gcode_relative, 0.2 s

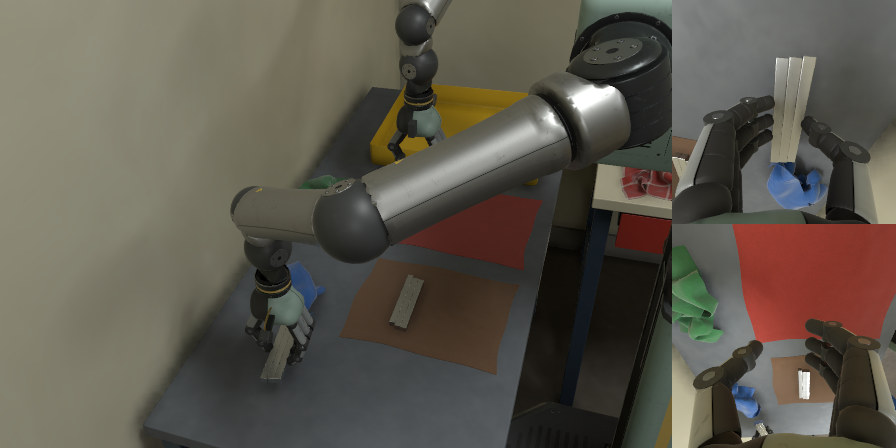R 439 -188 158, 0 1 -100, -100 0 0, 49, tips 0 -34 145, 23 32 146, 0 33 146, -23 33 146. L 556 296 58, 1 0 -100, 99 15 1, 30, tips 0 29 145, 23 -19 146, 0 -19 147, -23 -20 146. Base. Camera 96 1051 998, 32 -72 -61, -93 -35 -7

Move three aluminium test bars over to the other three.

T1 G91 G1 X-0.4 Y0.0 Z0.2
T2 G91 G1 X-29.4 Y-16.3 Z4.2 A0.0 B0.0 C-0.8 S15.8
